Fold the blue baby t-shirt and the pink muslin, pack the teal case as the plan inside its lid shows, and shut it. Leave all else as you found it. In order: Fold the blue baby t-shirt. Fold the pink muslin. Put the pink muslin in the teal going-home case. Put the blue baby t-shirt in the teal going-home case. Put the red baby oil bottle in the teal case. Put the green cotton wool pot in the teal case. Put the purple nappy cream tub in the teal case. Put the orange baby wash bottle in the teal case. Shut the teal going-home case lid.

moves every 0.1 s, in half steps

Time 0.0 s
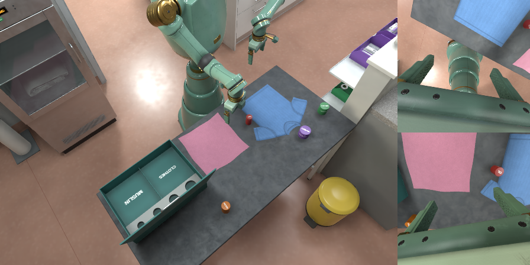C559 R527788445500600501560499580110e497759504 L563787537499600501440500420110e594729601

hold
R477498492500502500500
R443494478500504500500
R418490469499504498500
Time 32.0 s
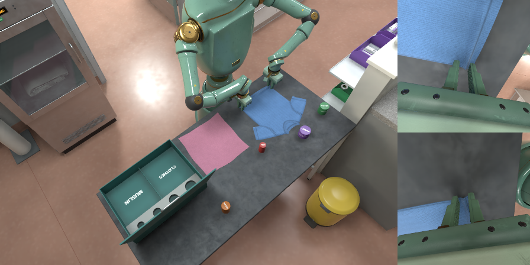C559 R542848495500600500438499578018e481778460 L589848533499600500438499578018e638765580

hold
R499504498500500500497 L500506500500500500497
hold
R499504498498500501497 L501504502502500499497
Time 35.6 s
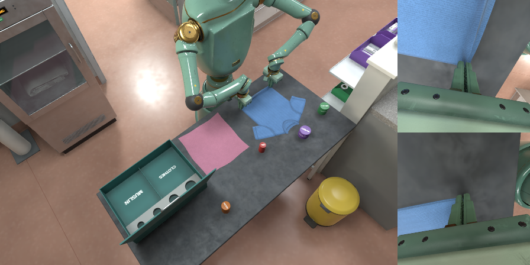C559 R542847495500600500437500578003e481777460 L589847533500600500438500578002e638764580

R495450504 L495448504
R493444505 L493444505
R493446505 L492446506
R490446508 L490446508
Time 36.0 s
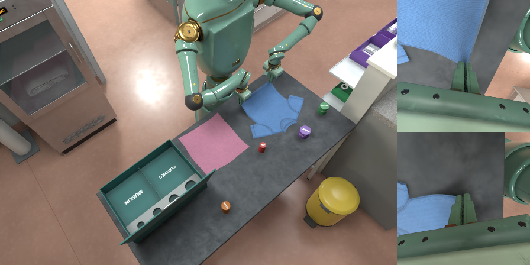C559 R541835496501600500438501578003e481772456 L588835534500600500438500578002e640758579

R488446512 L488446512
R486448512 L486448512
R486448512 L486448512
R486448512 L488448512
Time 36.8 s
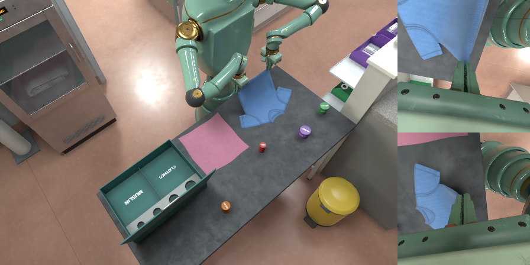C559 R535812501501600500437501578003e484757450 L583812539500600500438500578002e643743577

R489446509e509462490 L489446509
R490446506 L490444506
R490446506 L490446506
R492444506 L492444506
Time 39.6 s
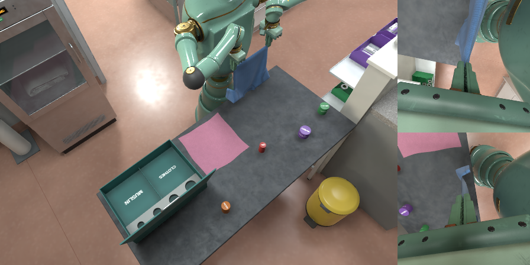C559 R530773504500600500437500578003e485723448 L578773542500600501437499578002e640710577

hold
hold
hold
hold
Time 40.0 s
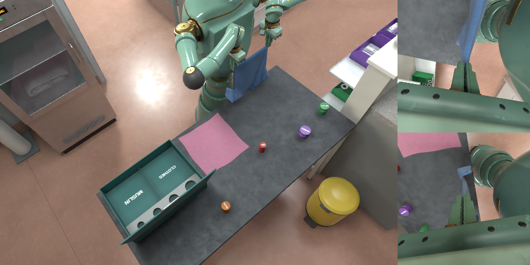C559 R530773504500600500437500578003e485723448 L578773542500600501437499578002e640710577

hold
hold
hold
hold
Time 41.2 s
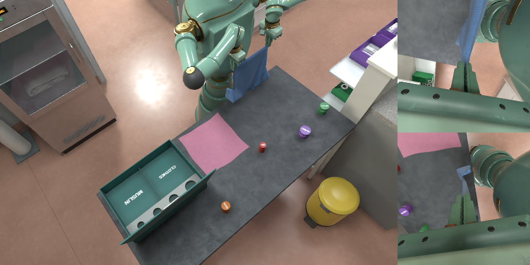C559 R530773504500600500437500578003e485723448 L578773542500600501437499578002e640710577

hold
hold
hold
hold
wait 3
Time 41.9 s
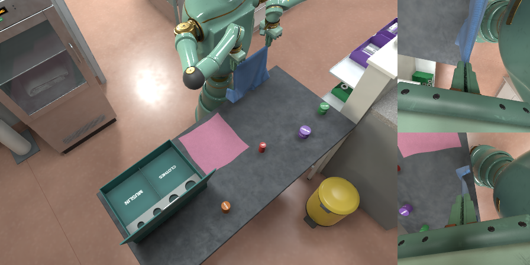C559 R530773504500600500437500578003e485723448 L578773542500600501437499578002e640710577

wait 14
R504506494 L507508495
R510516487 L512516486
R517526478 L517526478
R523532471 L523532471
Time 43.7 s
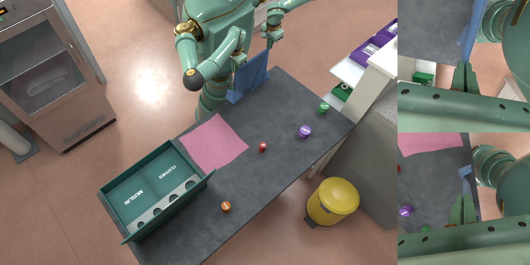C559 R532776502500600500437500578003e485726448 L580776539500600501438499578002e641713577

R525534468 L526534469e509542496
R525532468 L528532469
R527532467 L527532467
R527532467 L525532468
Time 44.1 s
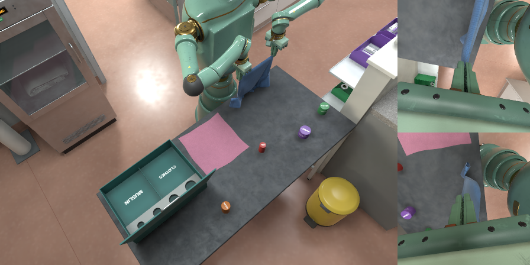C559 R538784495500600500437500578003e484734447 L586783532499600501437499578002e642722576

R527532467e500538500 L525532466
R525530468e501538502 L527532467
R525530468 L527532467
R527532467 L527532467
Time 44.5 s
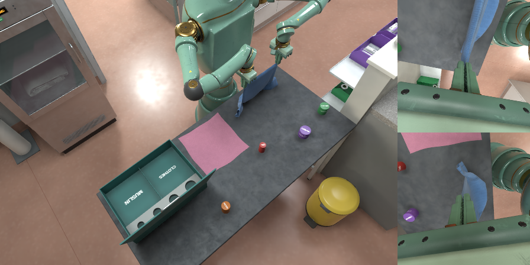C559 R543790488500600500437500578003e484741447 L591791525499600501438499578002e643728575

R527532467 L525532468
R527532467 L525532468
R525530468 L525532468
R525532468 L525532468
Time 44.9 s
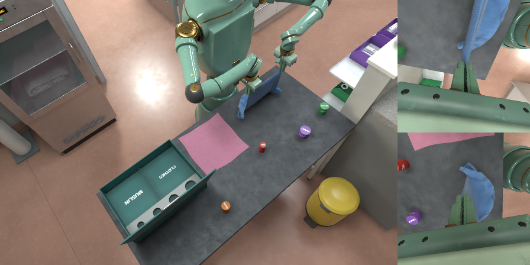C559 R549798480500600500437500578003e485747448 L597798518500600501438499578002e642734573

R525532468 L525532468
R525532468 L525532468
R525532468 L525532468
R526534469 L526532469
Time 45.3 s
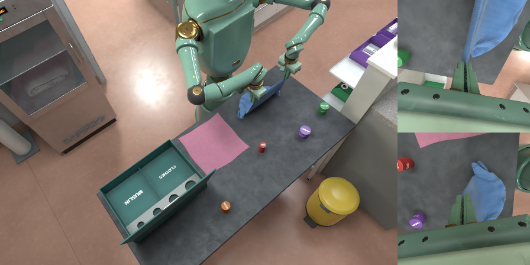C559 R555805473500600500437500578003e487752450 L602805511499600501438499578002e641739571

R526534469 L526534469
R524536470e514532512 L524536470
R524536470e514532514 L524536470
R524536470 L523538471
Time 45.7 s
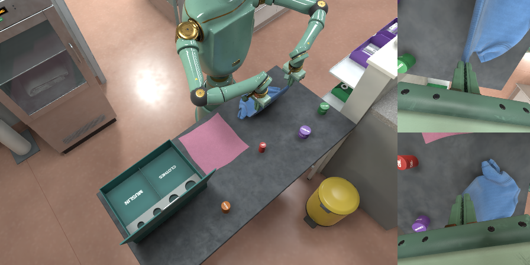C559 R560813467500600500437500578003e489758452 L608813505499600501438499578002e639744568

R524536470 L523538471
R523538471 L523538471
R523538473 L523538471
R521538474 L521540474
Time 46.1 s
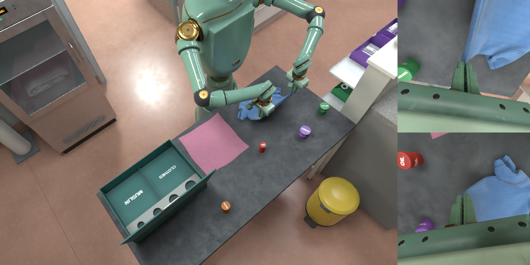C559 R564820461500600500437500578003e493763455 L612820499499600501438499578002e637750564

R522540475 L521540474
R521542474 L520542474
R522542475 L520542474
R520540476 L518542475
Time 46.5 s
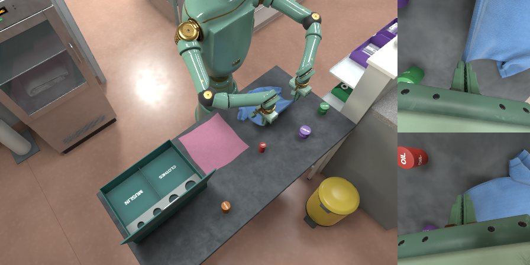C559 R569830455500600501437500578003e498768458 L617830493499600501438499578002e633756560

R519542477 L519542477
R519542477 L519544477
R519544479 L518546480
R518544482 L516544480
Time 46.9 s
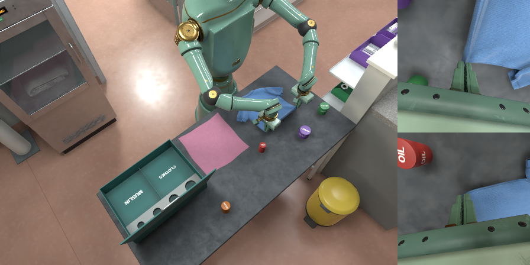C559 R573839450500600501438500578003e503771462 L621840488499600501438499578002e627762556

R515536485 L511538485
R511524489 L506526489
R507512495 L504512494
hold
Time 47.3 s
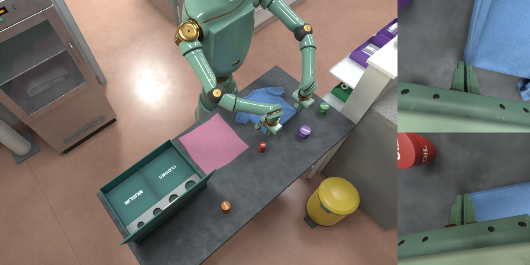C559 R576846448500600500438500578003e508773465 L623846485500600500438500578002e623765553

hold
R498498501 L498500501
hold
hold
hold
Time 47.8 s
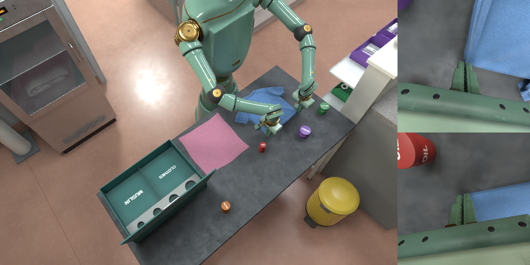C559 R575845448501600500438500578003e507773465 L623846485500600500438500578002e623765553

R501500497500500500514 L502500499500500500515
R504500494500500500516 L505500496500500500516
R506500493 L504500494
R507500495500500500509 L504500494500500500509
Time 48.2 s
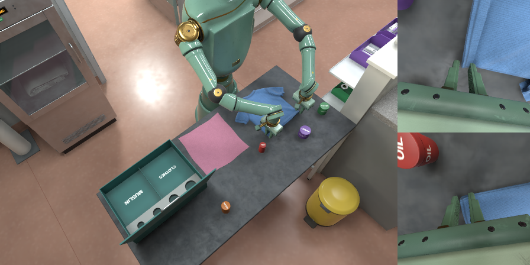C559 R576846447501600500438500578019e509772466 L624846485500600500438500578018e622765552

R507500495 L504500494
R504500494 L505500496
L503500497
hold
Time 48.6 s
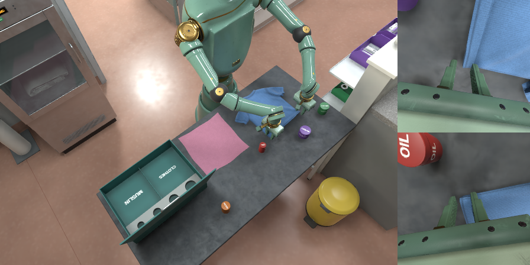C559 R577846445501600500438500578028e510772467 L625846483500600500438500578027e621765551

hold
hold
hold
R500496500 L501482502
R500492500 L499464503500500500503
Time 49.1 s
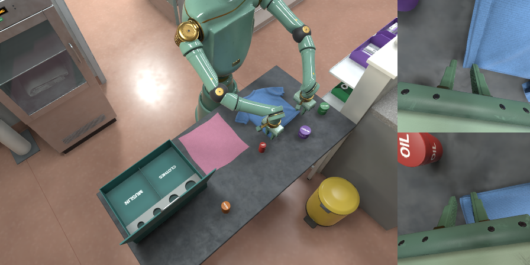C559 R577846445501600500438500578028e510772467 L625845484500600500438500578027e622765551

R500486500 L495444509
R498484501500500500503 L488434518
R499484503 L476434530
R497484503 L464438539
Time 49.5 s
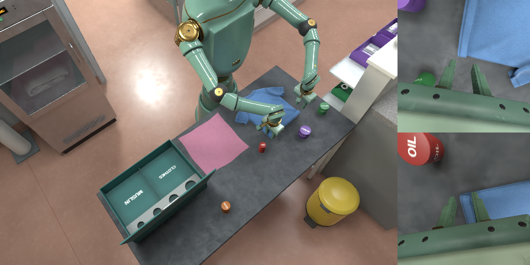C559 R577843445501600500438500578031e510771466 L623834486500600500438500578030e629759556

R495486504 L458440544
R496488506 L457442546
R496490510 L457446546
R494492511 L457444546e523460523
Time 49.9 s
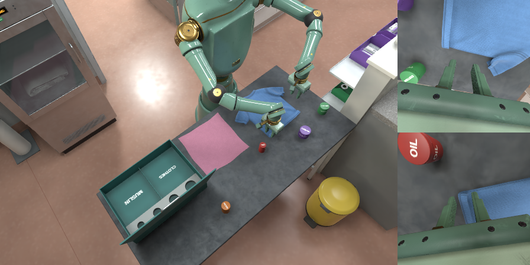C559 R576841447501600500438500578031e508771464 L613821496500600500438500578030e636752564

R493492514 L456442545e521454519
R493494514 L458444544
R494494511 L465456536
R494496507 L473466529
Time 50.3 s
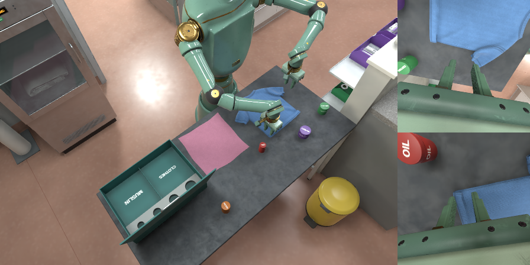C559 R575839449501600500438500578031e505771463 L605810504500600500438500578030e639744567

L485482517
R499498503
R501498502
hold
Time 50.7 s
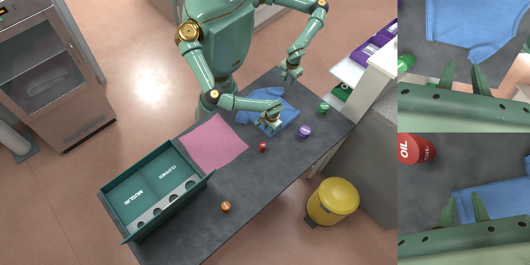C559 R575839450500600500438500578031e505771463 L603807506500600500438500578030e640742568

L500502500
R500500504 L501512493
R499502509 L506524484
R499506513 L513540475
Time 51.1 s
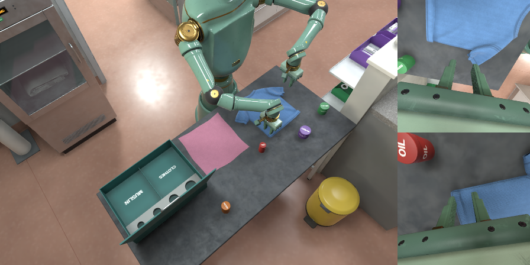C559 R575839451500600500438500578031e505771463 L604810505500600501438499578030e639744567

R498508516 L517552469
R497508519 L518558466
R497506519 L518558464
R499508518 L518558464
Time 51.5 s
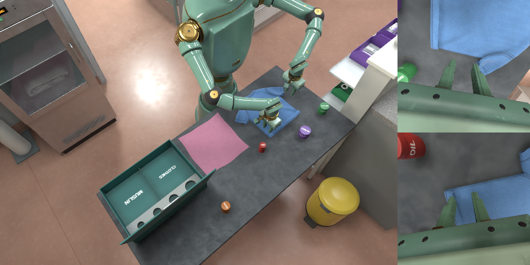C559 R575841454500600500438500578031e504773463 L607820499499600501438499578030e635751562

R498510516 L518558464
R499512513 L518560466
R498512512 L517562469
R499514507 L513564475
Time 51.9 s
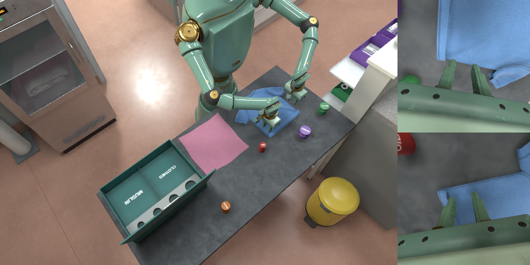C559 R574843457500600500438500578031e504774464 L612835491499600501438499578030e629759557

R500516504 L508564484
R499514503 L505554491
R500510500 L503540497
R504506494 L506520493
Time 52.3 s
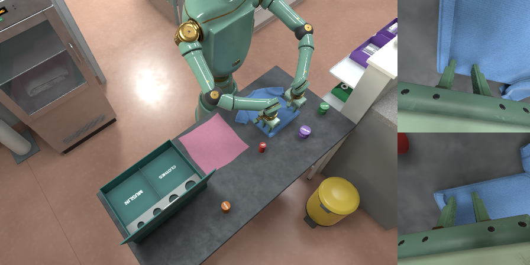C559 R574847457500600500438500578031e504776465 L613846488499600501438499578030e624766555

R507502491 L507508491
R510498487 L510500487
R512498486 L512500486
R512498486 L511498485
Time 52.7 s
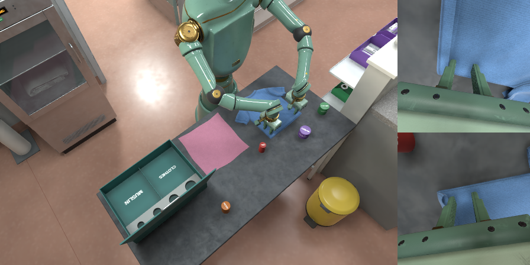C559 R576847455500600500438500578031e507775466 L615847486500600501438499578030e622767553

R511500485 L511498485
R511498485 L512498486
R512498486 L512500486
R512498486 L512498486
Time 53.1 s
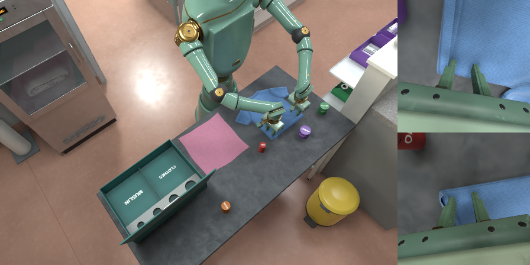C559 R579847452500600500438500578031e511774468 L618847483499600500438499578030e620767550

R512498486 L512498486
R511496485 L511496485
R512496486 L511498485
R511494485 L511496485
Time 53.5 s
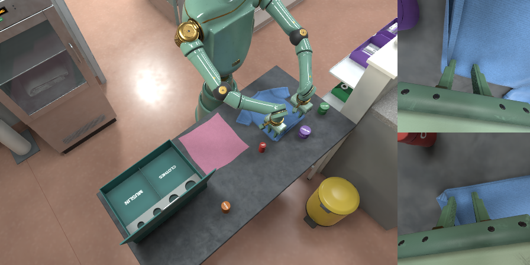C559 R581847448500600500438500578031e515772470 L620847479499600500438499578030e616766547

R512492486 L510494487
R510486487 L509486490
R506478493 L506478493
R498468501 L500468500
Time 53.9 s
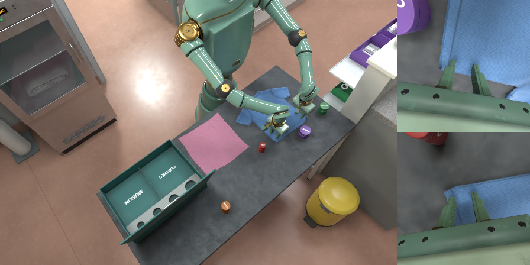C559 R583844446500600500438500578031e518770470 L622844477499600500438500578030e615765545

R493464505 L496462506
R494476507 L496474506
hold
R500498500
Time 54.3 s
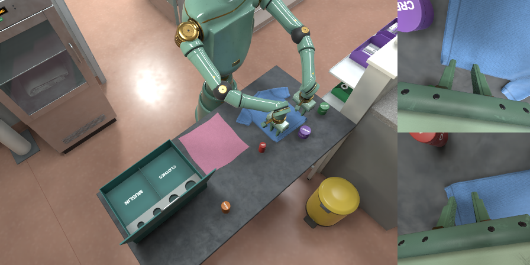C559 R583839447501600500438500578031e515769468 L622839478500600500438500578030e618763547

hold
hold
L499498503
L500496500
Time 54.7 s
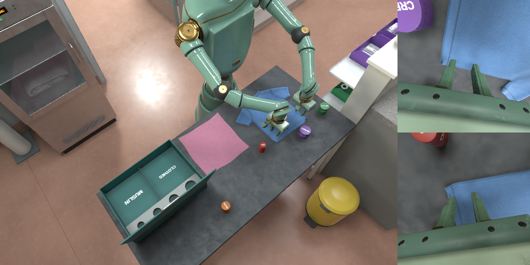C559 R583839447501600500438500578031e515769468 L622839478500600500438500578030e618763547

R498498501e498502494 L500496500e506498500
Re495510487 Le514504503
Re492518482 Le521512504
R501498502e491524478 Le526516504
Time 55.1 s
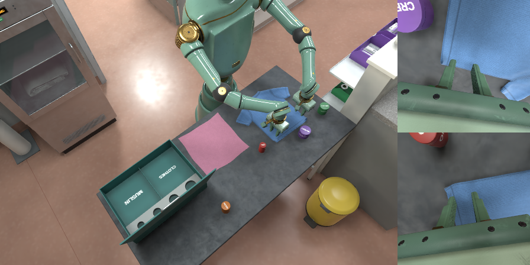C559 R582839447500600500437500578031e514771465 L621839478500600500438500578030e621764547

Re493526477 Le528518504
Re493528477 Le528520504
Re493524479 Le523518503
R500500500e497522482 Le520518502
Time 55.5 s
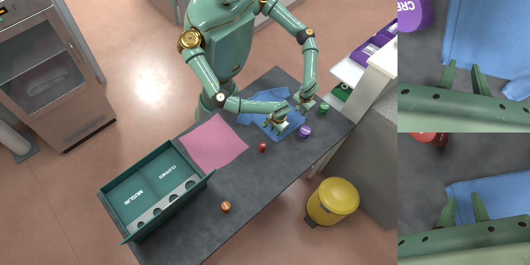C559 R583839447501600500438500578031e512777461 L622839478500600500438500578030e626768548

Re498518486 L500500500e515514500
R498500501e498514490 Le511510500
R498500501e500506494
Re502502499
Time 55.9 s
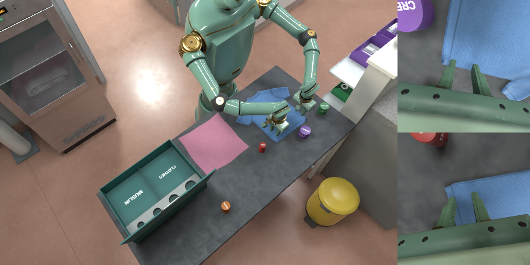C559 R583839447501600500437500578031e511780458 L622839478500600500438500578030e629770548

hold
hold
hold
L496500502500498500500
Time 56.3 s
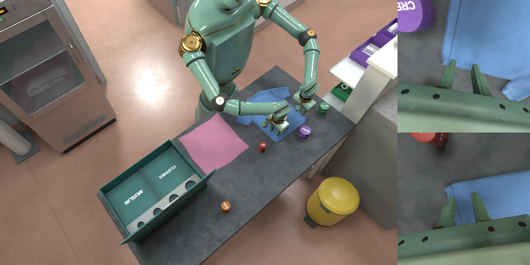C559 R583839447500600500437500578031e511780458 L622839478500600500438500578030e629770548

R498500501 L482494508500496500500
R497498499 L463486515500492500500
R497498497500502500500 L442478522500486500500
R496498495 L425472527500482500500
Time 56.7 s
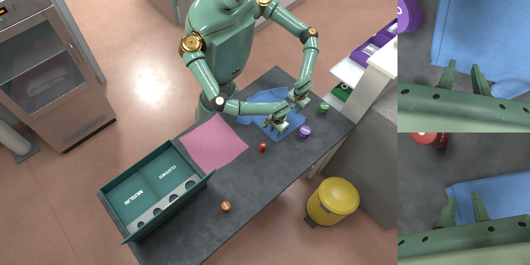C559 R582839446500600500438500578031e511780458 L613836481500600500432500573030e631769549

R496498495 L415470531500480500500
R497498497 L412470533500480500500
R498498496498502501500 L412472528500480500500
R498498494 L412476524501482502500
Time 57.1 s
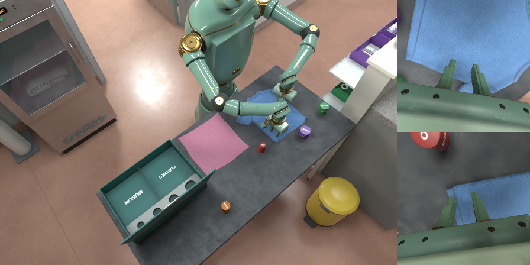C559 R582839445500600500439500579031e511779458 L595830487501600499422501562030e631764549

R496498495 L412486507501482502500
R496500495 L412498491503484501500
R496500495 L410506477503486501500
R496498495500502500500 L410512472500488500500
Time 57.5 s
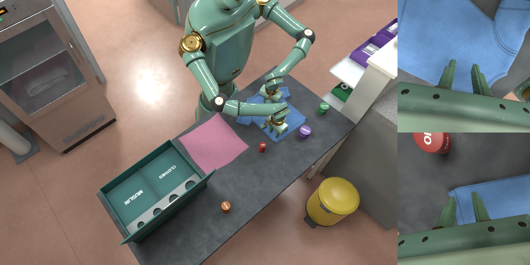C559 R581839444500600500439500579031e511779458 L576830484500600501415500553030e623762540

R497498497 L411514470498488501500
R497498497 L409514469498486501500
R496498495 L411512468500486500500
R498498494500502500500 L409512469500488500500
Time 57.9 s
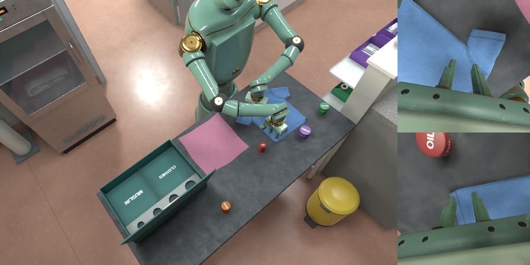C559 R581839443500600500439500580031e510779457 L560833478501600501411500546030e608764529

R498498494 L411512470498488501500
L414512471498488501500
R497498497 L431510475498490501500
L449508482498492501500
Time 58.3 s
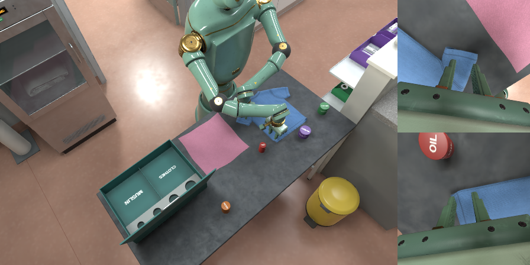C559 R580838442500600500440500580031e510779457 L541836472501600501407500537030e591766523

L475504491
hold
L500498500
hold
R498500501 L500500500
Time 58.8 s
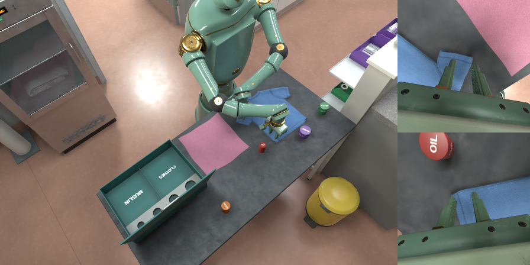C559 R580838442500600500440500580031e510779457 L539836471500600500407500536030e588767522

R498506501500502500500 L503508501
R500514500 L503520503500502500500
R501524502500502500500 L506534504500506500500
R499530503 L508540503500508500500
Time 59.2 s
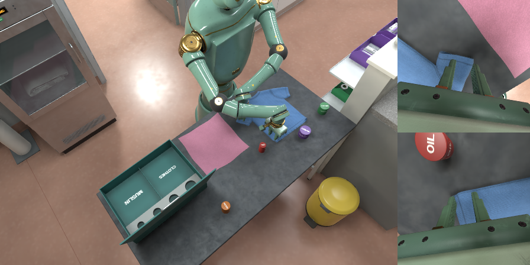C559 R580841442500600500441500581031e510780458 L540840471500600500408500538030e588769523

R499528503500502500500 L508536503500506500500
R498520501 L505526502500504500500
L503514501
L501504502
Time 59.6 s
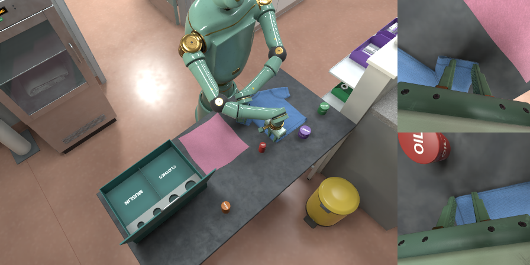C559 R580846442500600500442500581031e510782459 L541846472500600500409500541030e587773524

hold
R500500500
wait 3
R501502502 L498502501
R501504502 L498504501
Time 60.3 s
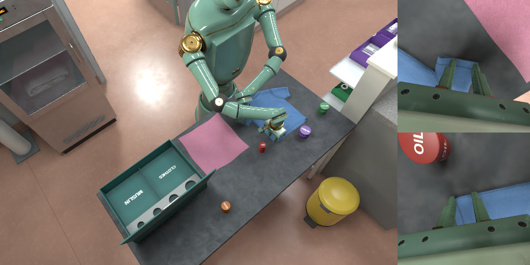C559 R580846442500600500442500581031e510782459 L541846472500600500409500541030e587773524

R500506500 L500504500
R498506501 L500504500
R498504501 L501504502
R500504500 L499504503
